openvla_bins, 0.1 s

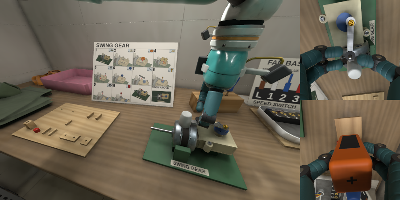R 249 -110 384, -2 84 54, 5 -54 84, 37, tips 0 -26 145, 12 27 147, -12 28 147. L 127 41 241, -1 85 53, -47 47 -75, 20, tips 0 19 129, 12 -18 130, -12 -18 130. Base. Head 5 32. Camera 286, 0 -85 -53

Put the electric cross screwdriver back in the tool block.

128 128 128 128 128 128 80 128 127 128 128 129 128 128 129 128 119 120 124 128 117 121 45 128 128 128 128 128 128 128 128 128 128 128 128 128 128
